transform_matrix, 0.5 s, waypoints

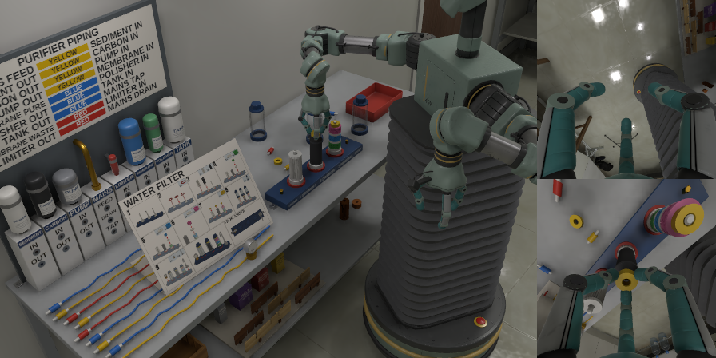R 416 -213 976, 0 0 -100, -69 72 0, 26, tips 0 -21 146, 19 10 146, -19 10 146. L 346 434 1121, 1 0 -100, 64 -77 1, 69, tips 0 43 147, 37 -21 147, -37 -21 147. Base. Camera 972 1310 2017, -19 -77 -60, -96 29 -6
right matrix: -0.720 -0.694 0.000 0.416 -0.694 0.720 -0.003 -0.213 0.002 -0.003 -1.000 0.976; gripper: 0.026; thumb: 0.000 -0.021 0.146; index: 0.019 0.010 0.146; middle: -0.019 0.010 0.146
left matrix: 0.766 0.643 0.006 0.346 0.643 -0.766 -0.003 0.434 0.003 0.006 -1.000 1.121; gripper: 0.069; thumb: 0.000 0.043 0.147; index: 0.037 -0.021 0.147; middle: -0.037 -0.021 0.147
base: 0.000 0.000 0.000

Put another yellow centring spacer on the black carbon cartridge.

right matrix: -0.720 -0.694 0.003 0.417 -0.694 0.720 -0.002 -0.213 0.000 -0.003 -1.000 0.962; gripper: 0.012; thumb: 0.000 -0.013 0.142; index: 0.007 0.003 0.141; middle: -0.007 0.004 0.140
left matrix: 0.766 0.643 0.007 0.346 0.643 -0.766 -0.002 0.434 0.004 0.006 -1.000 1.121; gripper: 0.070; index: 0.037 -0.022 0.147; middle: -0.037 -0.022 0.147
